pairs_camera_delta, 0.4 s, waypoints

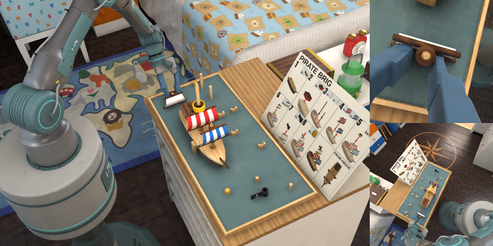R -61 -108 1640, 29 91 29, -91 36 -21, 26. Base. Camera 1152, -10 -69 -72

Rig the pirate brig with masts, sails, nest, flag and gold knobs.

position x=+0 y=-2 z=-2 rotation rx=+0.0 ry=+0.1 rz=+0.2 grip=-26 | base forward=+0 left=+0 turn_left=+0.0
